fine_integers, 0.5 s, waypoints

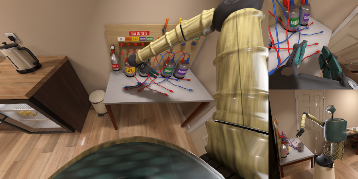R 735 -257 226, 8 -78 -62, -98 -17 9, 49. Base. Camera 130 -11 687, 69 -8 -72, -12 -99 0
73459,-25677,22625,18499,-14853,8150,4902,0,0,0

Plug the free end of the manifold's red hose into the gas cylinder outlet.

67560,-37547,9465,13437,-18339,6742,5733,-1,0,-2
